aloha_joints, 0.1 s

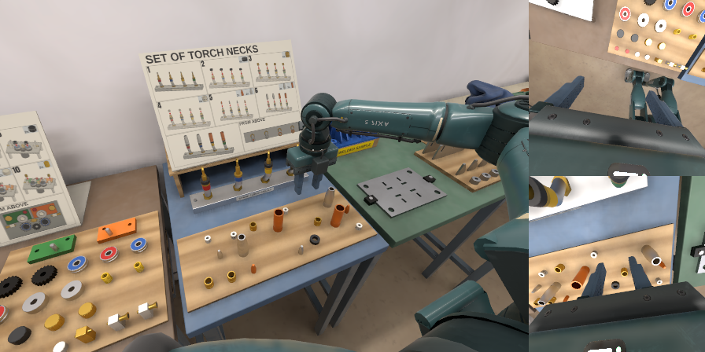R joints 86 60 -94 99 -94 83 -139, 465 -316 894, 1 0 -100, -2 -100 0, 41. L joints 5 107 12 124 113 -94 36, 314 364 1067, 0 0 -100, 0 -100 0, 110. Torso joints 376. Base. Head -24 41. Camera 106 -34 1313, 69 -31 -65, -41 -91 0
[0.086, 1.868, 0.203, 2.166, 1.980, -1.636, 0.626, 1.00, 1.502, 1.050, -1.637, 1.731, -1.632, 1.451, -2.432, 0.38, 0.376, 0.000, 0.000, 0.000, -0.419, 0.714]

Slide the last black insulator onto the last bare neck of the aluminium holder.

[0.086, 1.870, 0.204, 2.167, 1.981, -1.635, 0.627, 1.00, 1.487, 1.126, -1.689, 1.915, -1.671, 1.401, -2.319, 0.38, 0.376, 0.000, 0.000, 0.000, -0.418, 0.714]
